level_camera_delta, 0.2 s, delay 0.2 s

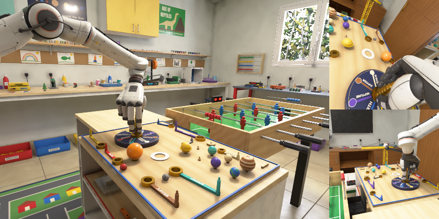R -110 257 812, 1 100 0, -9 0 -100, 17, tips 20 47 176, 35 85 178, 9 87 178, -14 60 80, -31 59 73. Base. Camera 1101, 1 21 98, 100 -2 0

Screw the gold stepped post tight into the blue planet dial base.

R501501498501599501485t504526491i497488496m499487495r500500500l501500500 B500500500
